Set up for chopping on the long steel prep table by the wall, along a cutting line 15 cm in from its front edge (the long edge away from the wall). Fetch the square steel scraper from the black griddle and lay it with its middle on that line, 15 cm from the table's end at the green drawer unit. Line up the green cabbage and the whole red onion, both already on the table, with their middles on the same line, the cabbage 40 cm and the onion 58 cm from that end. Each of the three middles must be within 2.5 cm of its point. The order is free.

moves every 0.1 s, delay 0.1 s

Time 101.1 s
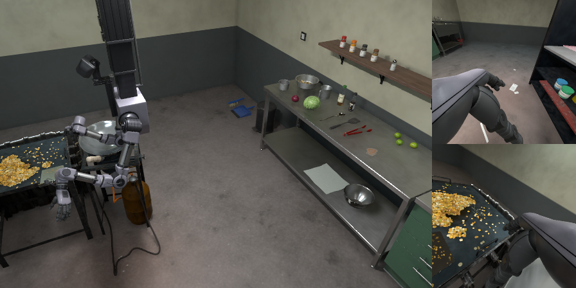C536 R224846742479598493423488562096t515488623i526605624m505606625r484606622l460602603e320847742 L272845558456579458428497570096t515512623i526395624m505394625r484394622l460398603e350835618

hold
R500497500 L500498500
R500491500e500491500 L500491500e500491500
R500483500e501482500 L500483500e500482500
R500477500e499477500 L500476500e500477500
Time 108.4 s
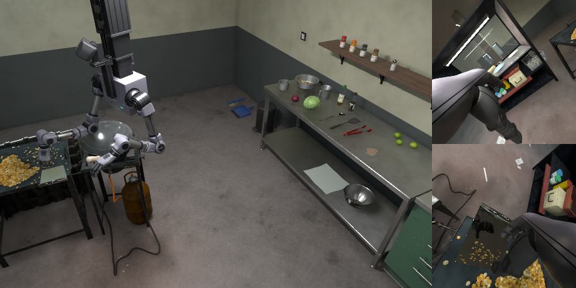C536 R203860691471584545515550415052t515513624i524581626m505580625r486581622l465581610e270818741 L329820618479594473576533555094t515508624i525399626m505399625r484399622l461402605e399826694

B494464567
B494469557
B495474549
B496480540
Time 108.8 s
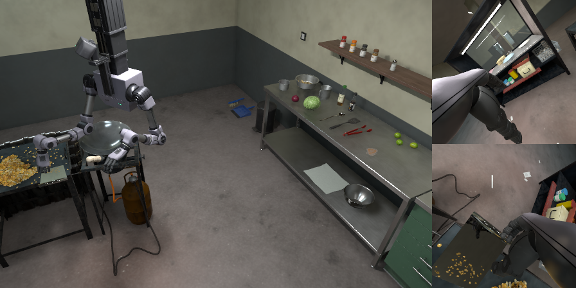C536 R205860676463585539531550419052t515513624i524581626m505580625r486581622l465581610e261818738 L343820629484594469564533569094t515508624i525399626m505399625r484399622l461402605e398826718

B497486528
B498493515
hold
hold
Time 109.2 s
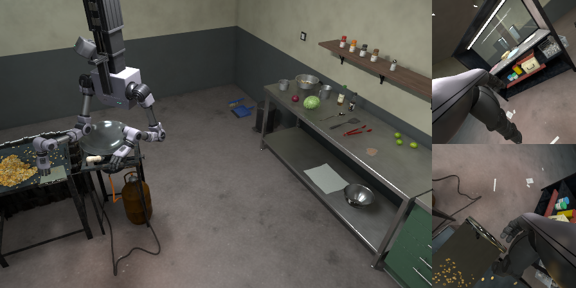C536 R207860670460585536537550422052t515513624i524581626m505580625r486581622l465581610e258818736 L348820633487594468559533574094t515508624i525399626m505399625r484399622l461402605e395826728

hold
hold
hold
hold
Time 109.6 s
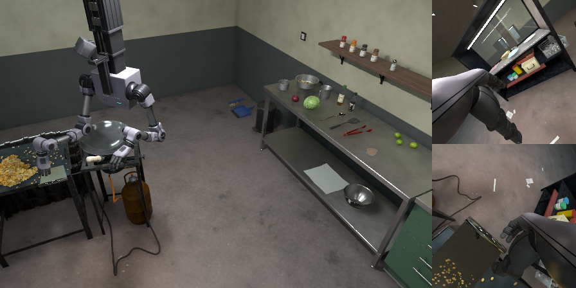C536 R208860670461585536536550421052t515513624i524581626m505580625r486581622l465581610e258818736 L348820633487594468559533573094t515508624i525399626m505399625r484399622l461402605e395826728

R500511500t500501500i500499500m500499500r500499500
R501523501t500504500i500496500m500496500r500496500l501496500
R502536502t500512499i500494499m500497499
R502543501t500501500i500499500m500499500r500499500l500501500
R502545501500499500500t500502500i500498500m500499500r500499500l500499500
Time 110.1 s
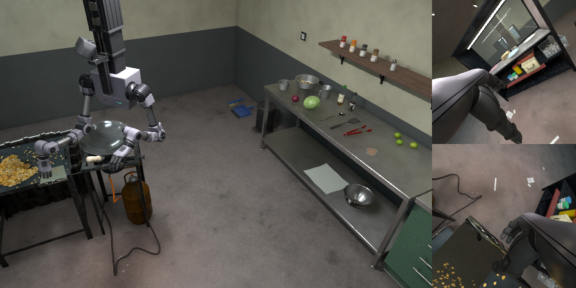C536 R208868670461585536536550422045t515518624i523577625m505577625r486578622l466577610e259819737 L348820633487594468559533573094t515508624i525399626m505399625r484399622l461402605e395826728

R501541501t500497500i500500501
R501535500t500499500i500499500
R500527501
R500520501
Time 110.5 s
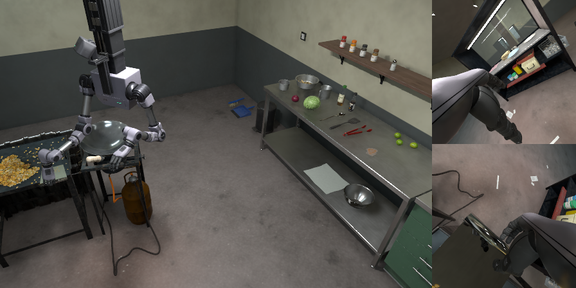C536 R208884671461584536537551422043t515518624i523576626m505576625r487577622l466577610e259818736 L348820633487594468559533573094t515508624i525399626m505399625r484399622l461402605e395826728

R500513500
R500507499
hold
hold
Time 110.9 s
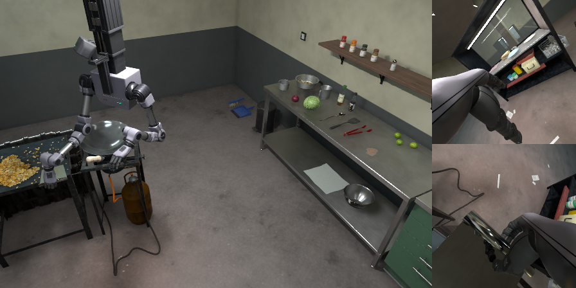C536 R208892671460585536537550422043t515518624i523576626m505576625r487577622l466577610e258818735 L348820633487594468559533573094t515508624i525399626m505399625r484399622l461402605e395826728

hold
Rt500503500i500496500m500497500r500496500l500498500
Rt500504500i499495500m500495500r500495500l501496500
Rt500504500i499495500r500495500
Rt500504500i499494500m500495500r500495500l501496500
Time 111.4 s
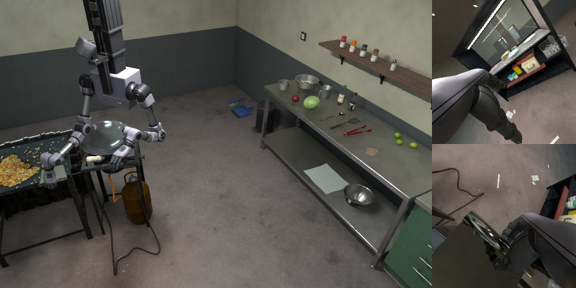C536 R208892671460585536537550422037t515520624i523572626m505572625r487573622l466574610e258818735 L348820633487594468559533573094t515508624i525399626m505399625r484399622l461402605e395826728

Rt500503500i499494500m500495500r500495500l501496500
Rt500503500i499494500m500495500r500495500l501496500
Rt500503500i499494500m500495500r500495500l501495500
Rt500504500i499494500m500495500r500495500l501495500
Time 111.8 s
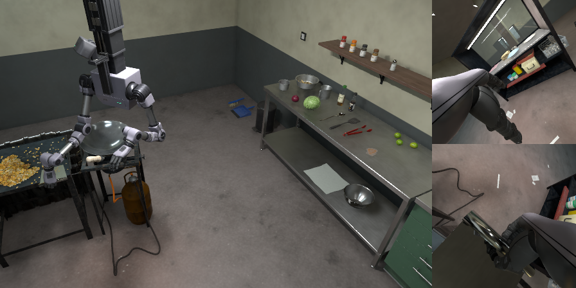C536 R208892671460585536537550422027t515524624i522565626m505566625r487567622l467569610e258818735 L348820633487594468559533573094t515508624i525399626m505399625r484399622l461402605e395826728

Rt500504500i499494499m500495500r500495500l501495500
Rt500504500i499494499m500495500r500494500l501494500
Rt500504500i499495500m500495500r500494500l501494500
Rt500504500i500496500m500495500r500499500l501494500
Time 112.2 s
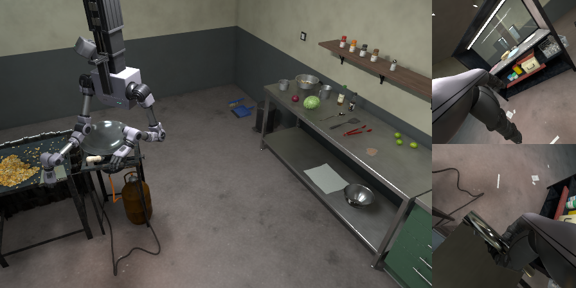C536 R208892671460585536537550422016t515528624i521557625m505560625r488561622l469562610e258818735 L348820633487594468559533573094t515508624i525399626m505399625r484399622l461402605e395826728

Rt500499500i500496500m500495500l501494500
Ri500496500m500495500
Ri500499500m500495500l500499499
Rt501510498i500496498m500499499r500498499l500498499
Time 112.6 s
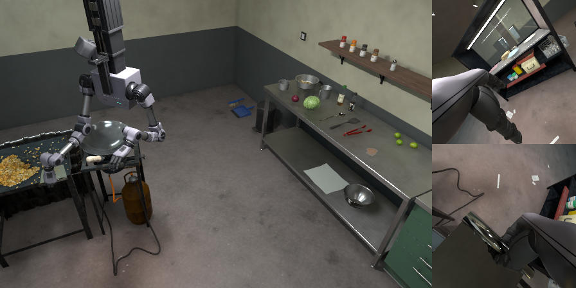C536 R208892671460585536537550422013t515527625i521554626m505555626r488561622l470557610e258818735 L348820633487594468559533573094t515508624i525399626m505399625r484399622l461402605e395826728

Rt502526492i499489495m500497497r500496499l500498499
Rt504537484i499482491m500493495r500495498l500499500
R500496500t505538482i498481491m500490495r500495498l500498500
R500488501m500490495r500494498
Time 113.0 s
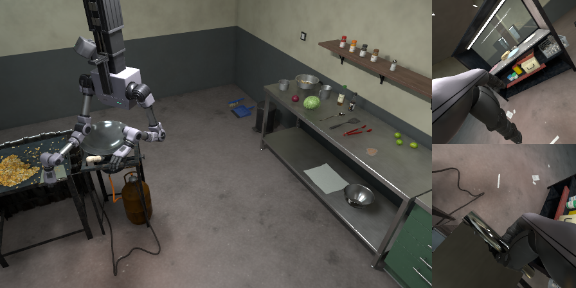C536 R208892671460584536537551422007t515532624i521553625m505555625r488560622l470557609e258818735 L348820633487594468559533573094t515508624i525399626m505399625r484399622l461402605e395826728

R499478503t505535483l500496499
R497470505499500500500t504534484l500496499
R496461507t504532485i498481491m500490495l500497499
R496453508
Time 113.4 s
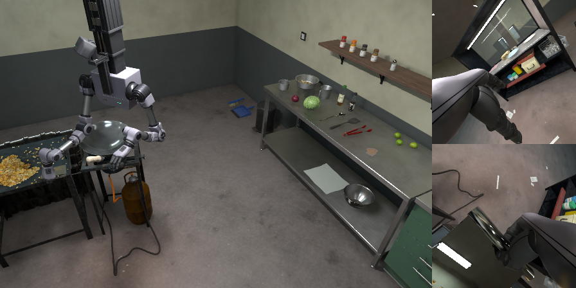C536 R208882673460585535537550422003t516535623i521552625m505553625r488558621l470555609e259820739 L348820633487594468559533573094t515508624i525399626m505399625r484399622l461402605e395826728

R496448509
R495445509t502529486i498481490m500491495r500495498l499499500
R491444511501500500500t501527488i498480490l499499500
R487444514501497500500i498478489
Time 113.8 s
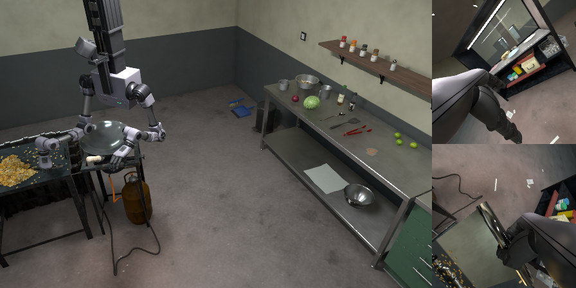C536 R206861677460585534538549421000t517539621i521553625m505553624r488555620l471554609e257821743 L348820633487594468559533573094t515508624i525399626m505399625r484399622l461402605e395826728

R481449518502494500500
R473455522502490500500
R466461526501486500500
R461467529501483500500t500526488i498479489r500497499
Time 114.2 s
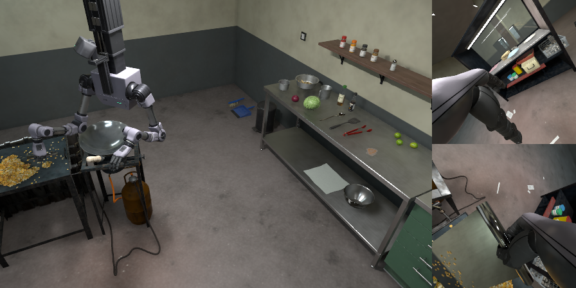C536 R197840685456585529546549426000t517539622i521553625m505553624r488555620l471554609e246819746 L348820633487594468559533573094t515508624i525399626m505399625r484399622l461402605e396826728

R459473531502482500500
R457475532501481500500
R456477532501481500500
R456477532501481500500
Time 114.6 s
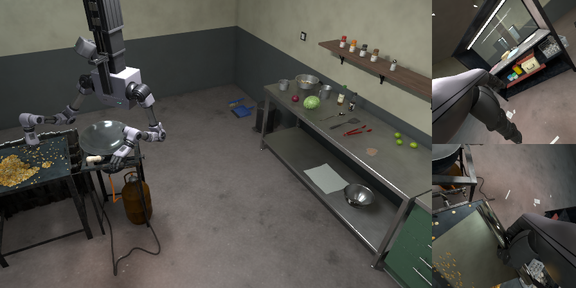C536 R180830697449585516565550442000t517539622i521553625m505553624r488555620l471554609e222811763 L348820633487594468559533573094t515508624i525399626m505399625r484399622l461402605e396826728

R456476532501481500500t500525488
R456475532500481500500
R456476531500481500500
R460478529500483500500
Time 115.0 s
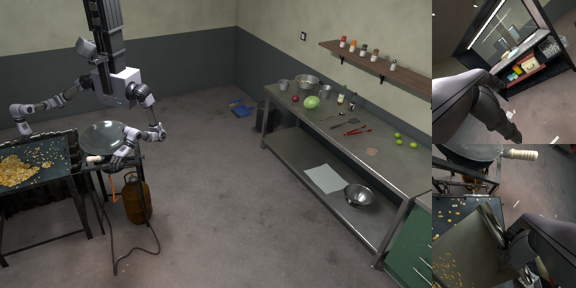C536 R161820710447585501578550463000t516539622i521552624m505553624r488556620l470554609e202789783 L348820633487594468559533573094t515508624i525399626m505399625r484399622l461402605e396826728

R465480525500485500500t499524489l501498499
R471483522501488501500
R478487516501491501500
R484490512501493501500
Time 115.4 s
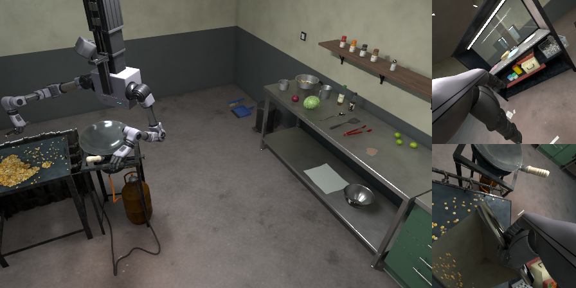C536 R147813720448585490585550480000t516539622i521552624m505553624r488555620l471554608e195771792 L348820633487594468559533573094t515508624i525399626m505399625r484399622l461402605e396826728

R490493507501495501500
hold
hold
R500499500
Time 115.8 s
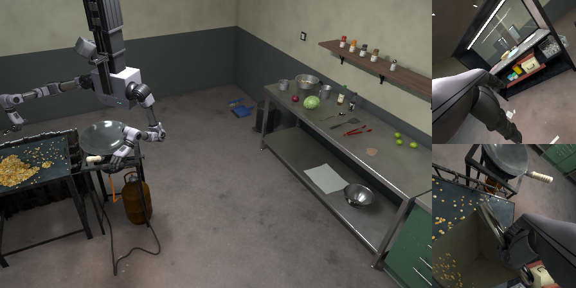C536 R144811722449585487586550485000t516539622i521552624m505553624r488555620l471554608e194768792 L348820633487594468559533573094t515508624i525399626m505399625r484399622l461402605e395826728

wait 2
Rt498523490l501499500
B501503503
B502509508
Rr500496499l502497499 B502516514
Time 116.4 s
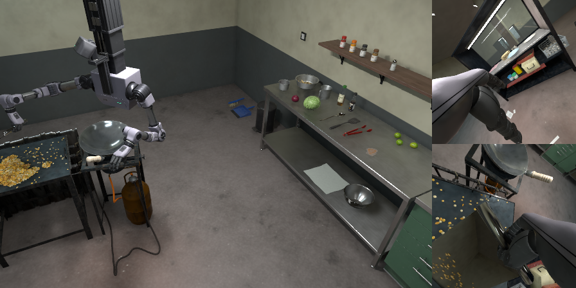C536 R144811721448585488585550485000t515539622i521552624m505553624r488556621l470554609e194768792 L349820633487594468559533574094t515508624i525399626m505399625r484399622l461402605e396826728

B503522521
B504528527
R501499500500500501500 B505534532
R501499499r500495498l502497499 B505539537
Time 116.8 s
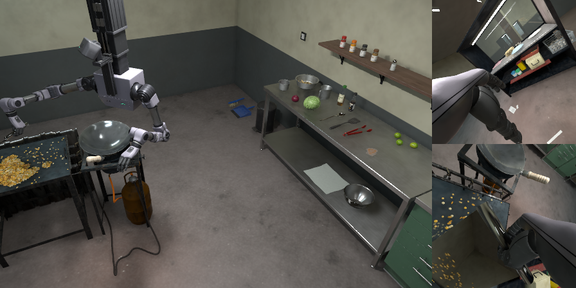C536 R154811706449585485586550490000t515539622i521552624m505553624r488555621l470554609e200768779 L364820630489594468555533577094t515508624i525399626m505399625r484399622l461402605e405826727

B506545543
B506550548
B507555553
B507559556
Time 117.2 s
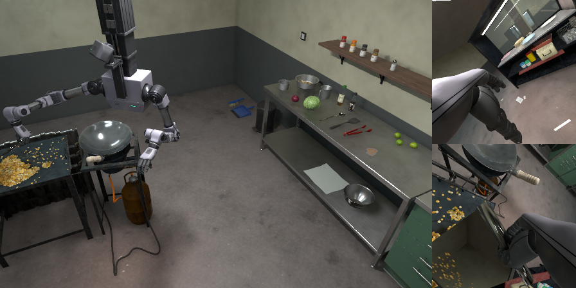C536 R179811676451585478587550501000t515538622i521552624m505553624r489555621l471553609e215768754 L396820626493594466545533583094t515508624i525399626m505399625r484399622l461402605e425826728

B507563559
B507567563
B507569566
B507570567
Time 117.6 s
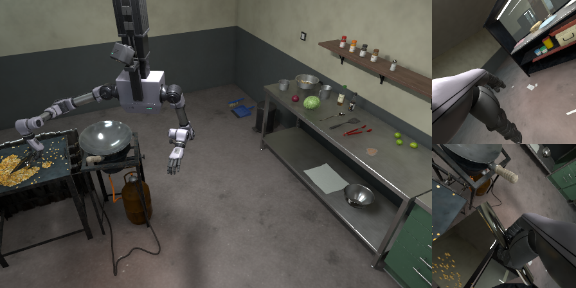C536 R220811638456585470585550516000t515538622i521552624m505553624r489555621l471553609e242768722 L443820627499594466529533590094t515508624i525399626m505399625r484399622l461402605e453826733

B507572570
B508573569
Rt499522490l502497499 B508574571
B508575571
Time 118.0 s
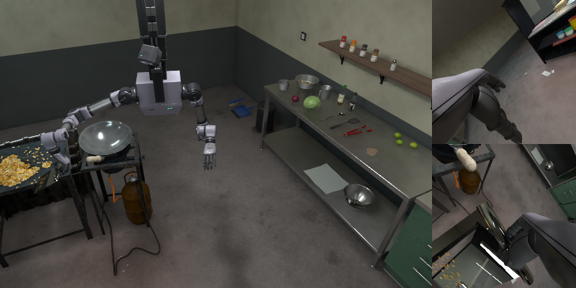C536 R275811605463585462580550533000t515538622i521552624m505553624r489555621l471553609e279768691 L495820639506594466511533594094t515508624i525399626m505399625r484399622l461402605e484826745

B507574571
B507573569
B507570567
B508569566
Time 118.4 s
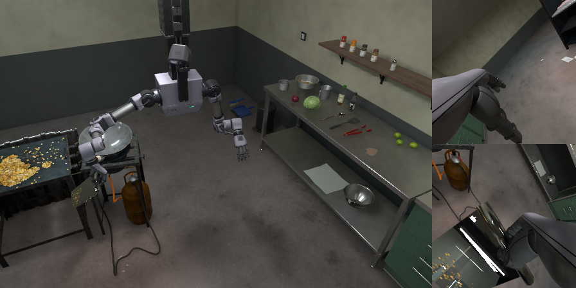C536 R337811583472585455571550549000t515538622i521552624m505552624r489555621l471553609e323768668 L545819663513594468491533594094t515508624i525399626m505399625r484399622l461402605e512826764

B507564562
B507561558
R496497500500500501500t499522491i498481490l502497499 B507558555
B507553550
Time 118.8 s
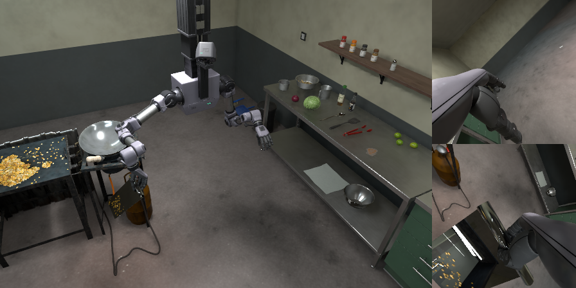C536 R396811574481585450561550562000t515538622i521552624m505552624r489554621l471553609e366768655 L585820692518594471473533590094t515508624i525399626m505399625r484399622l461402605e534826785

R499498499 B506548546
B505544542
B505538537
B505533532
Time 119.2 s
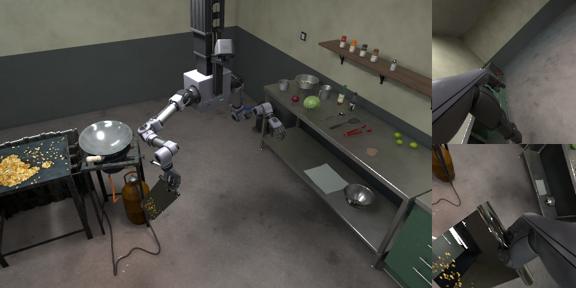C536 R440811576488585449551550570000t515538622i521552624m505552624r489554621l471553608e399769651 L611820719523594474461533586094t515508624i525399626m505399625r484399622l461402605e547826803

Rt500522491l502496498 B504527526
B503521520
B502514514
Rm500493496l501498499 B501508507
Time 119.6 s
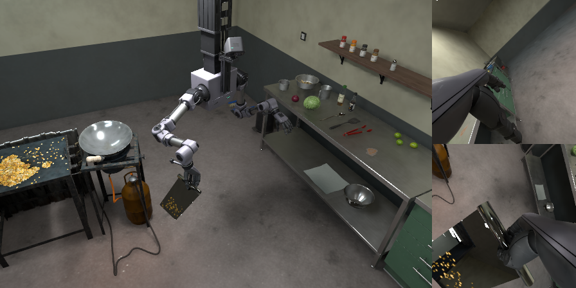C536 R465811579492585448546550574000t515538622i521552624m505552624r489554621l471552608e419769651 L624820736525594476454533582094t515508624i525399626m505399625r484399622l461402605e553826815

B502503503
B505501505
B511502511
R501498499499500500500 B518504517
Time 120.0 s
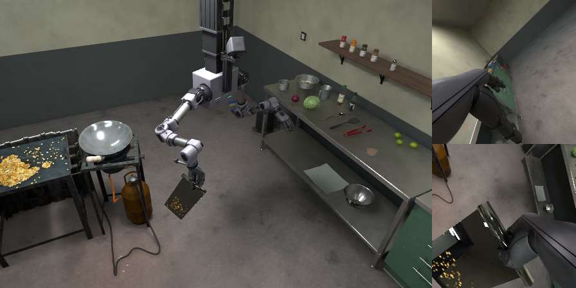C536 R470811579493585448544550575000t516538622i521552624m505552624r489554620l471552608e423769651 L626820739525594476452533581094t515508624i525399626m505399625r484399622l461402605e555826816

B524505523
B530507529
B536508534
B541510539
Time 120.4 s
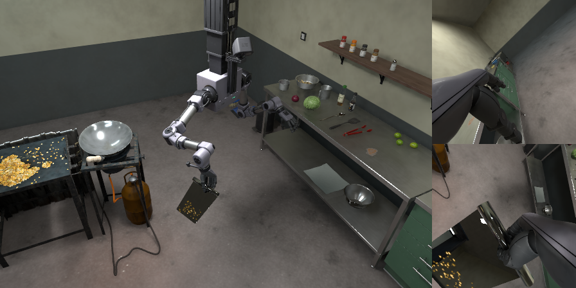C536 R491811573497585447539550577000t516538622i521551624m505552624r489554620l471552608e438768641 L636820742526594478447533578094t515508624i525399626m505399625r484399622l461402605e559826815

B546511545
B551513550
B554514553
B557515556
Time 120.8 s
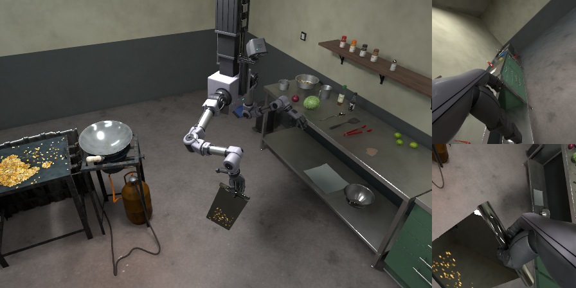C536 R534811563504585447529550582000t516538622i521551624m505552624r489554620l471552608e473768624 L656820750529594482437533571094t515508624i525399626m505399625r484399622l461402605e570826812

B562516560
B565517563
B566518565
B570519568
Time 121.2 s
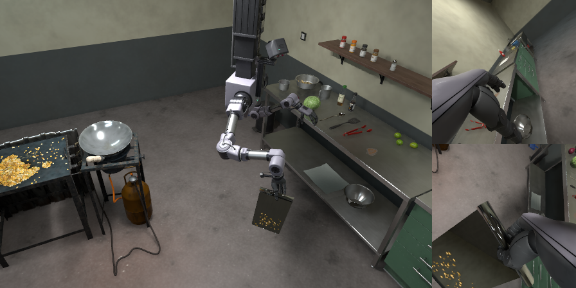C536 R593811560513585448514550585000t516538622i521551624m505552624r489554620l471552608e522768609 L680820765532594487426533559094t515508624i525399626m505399625r484399622l461402605e585826812

B571519569
B572519571
B571519570
B571519570
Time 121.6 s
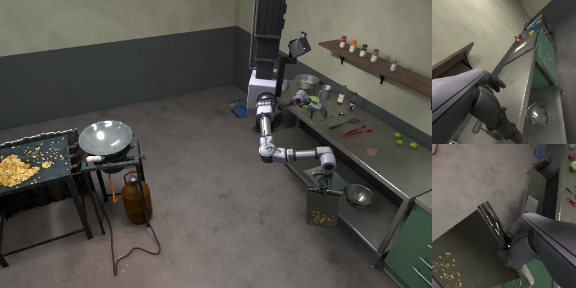C536 R661811569523585452496550586000t516538622i521551624m505552624r489554620l471552608e582768603 L705820788534594494416533542094t515508624i525399626m505399625r484399622l461402605e601826814

B571519569
B569518567
B569518567
B566518565
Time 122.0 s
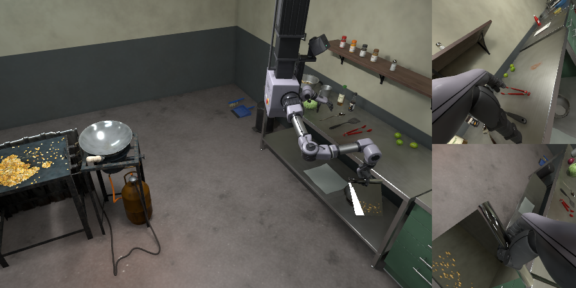C536 R726811593532585458479550584000t516538622i521551624m505552624r489554620l471552608e641768609 L723820815534594501409533524094t515508624i525399626m505399625r484399622l461402605e617826820

B563517562
B560516559
B555514553
Rm500493497r500495498 B551512549
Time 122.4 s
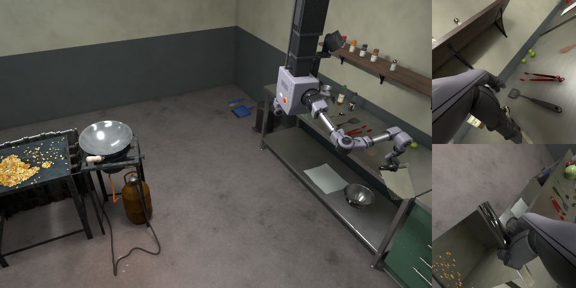C536 R780811625540585465463550578000t516538622i521551624m505552624r489554620l471552608e694768626 L736820844534594507406533506094t515508624i525399626m505399625r484399622l461402605e631826828

B546511545
B542510541
B536509535
B531507530
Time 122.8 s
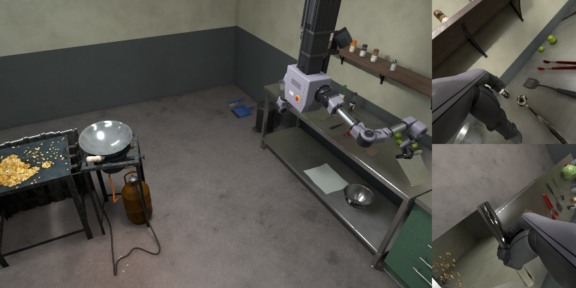C536 R816811656544585471453550573000t516538622i521551624m505552624r489554620l471552608e730768644 L741819866532594512406533493094t515508624i525399626m505399625r484399622l461402605e639826835

B525506525
B519504519
B513503513
B507501507
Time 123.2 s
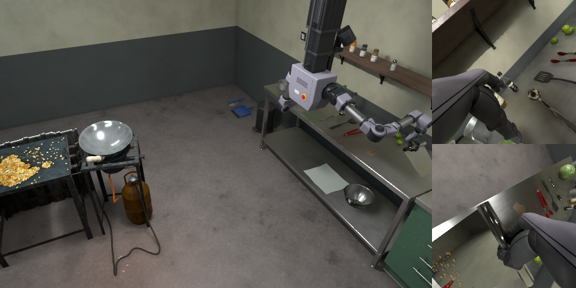C536 R833811674547585474447550569000t516538622i521551624m505552624r489553620l471552608e748768656 L743819878531594515407533486094t515508624i525399626m505399625r484399622l461402605e644826840

hold
hold
hold
hold
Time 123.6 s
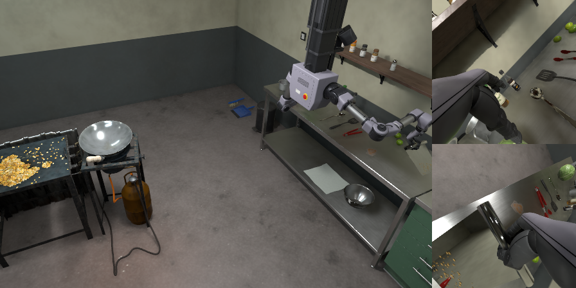C536 R835811677547585475446550568000t516538622i521551624m505552624r489553620l471552608e751768658 L743820880531594515407533485094t515508624i525399626m505399625r484399622l461402605e644826840

hold
R500508500
R500518500
R499529501
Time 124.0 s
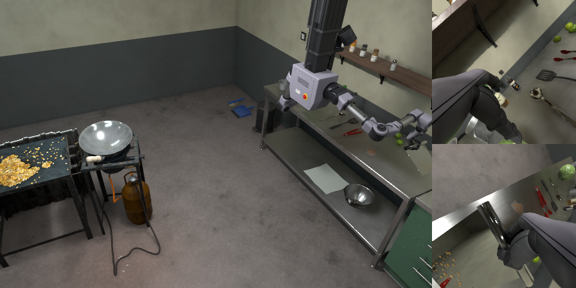C536 R836811677547585475447550568000t516538622i521551624m505552624r489553620l471552608e751769658 L743820880531594515407533485094t515508624i525399626m505399625r484399622l461402605e644826840

R499535501499500500500
R500536501
R500531501
R500527500
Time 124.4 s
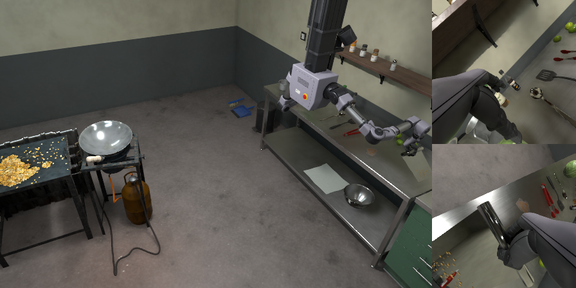C536 R835827677547585475446550568000t516538622i521551624m505552624r489553620l471552608e750778662 L743820880531594515407533485094t515508624i525399626m505399625r484399622l461402605e644826840

R499521500
R500515500
R500510500
R501504500
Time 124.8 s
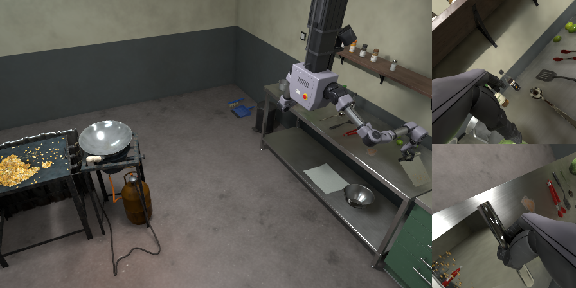C536 R835837677547585475446550568000t516538622i521551624m505552624r489553620l471552608e749785665 L743820880531594515407533485094t515508624i525399626m505399625r484399622l461402605e644826840

hold
hold
R500499500
R500501500500500500500t500517493i499486493m500495497r500496498l500498499
